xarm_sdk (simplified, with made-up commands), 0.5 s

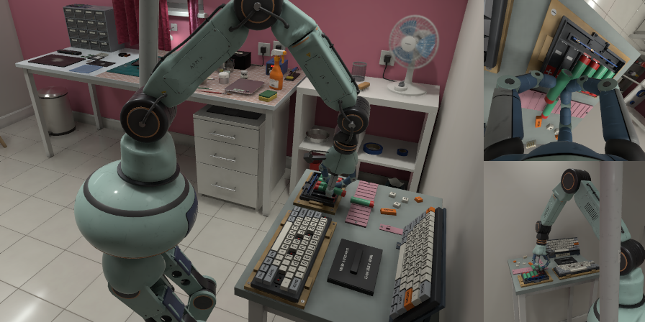R 466 22 47, -6 20 -98, 42 90 15, 12, tips 0 -22 133, 7 7 133, -7 7 134. Base. Camera 224 -928 675, -1 87 -50, 100 2 0
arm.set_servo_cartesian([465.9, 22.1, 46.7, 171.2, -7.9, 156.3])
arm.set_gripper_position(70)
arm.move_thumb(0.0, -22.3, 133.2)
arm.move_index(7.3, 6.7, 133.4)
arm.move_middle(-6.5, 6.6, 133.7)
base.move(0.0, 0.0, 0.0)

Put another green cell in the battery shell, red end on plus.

arm.set_servo_cartesian([437.4, 42.5, 43.1, 171.1, -11.1, 156.3])
arm.set_gripper_position(0)
arm.move_thumb(0.0, -17.8, 131.0)
arm.move_index(2.6, 1.4, 129.3)
arm.move_middle(-2.6, 1.4, 129.9)
